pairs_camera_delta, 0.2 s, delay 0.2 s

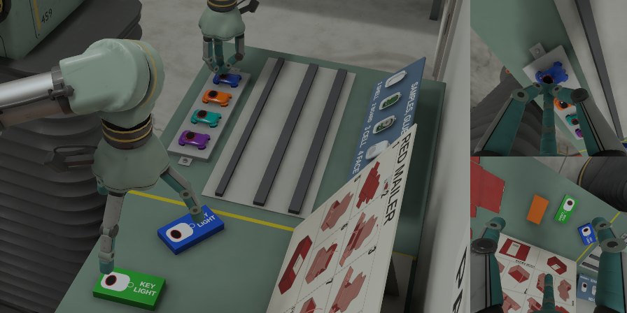R -132 85 994, -2 75 66, 36 -61 70, 142, tips 0 -82 147, 71 41 147, -71 41 147. L -29 -190 1584, -2 75 66, 96 21 -21, 0, tips 0 6 146, 5 -3 147, -5 -3 147. Camera 946, 2 -75 -66

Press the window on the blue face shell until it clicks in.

R: position x=+0 y=+1 z=+0 rotation rx=+0.1 ry=+0.0 rz=+0.0 | L: position x=+3 y=-1 z=+6 rotation rx=+0.1 ry=+0.0 rz=-0.1 grip=+2 thumb thumb_x=+0 thumb_y=-8 thumb_z=-5 index index_x=-11 index_y=+7 index_z=-8 middle middle_x=+11 middle_y=+7 middle_z=-8
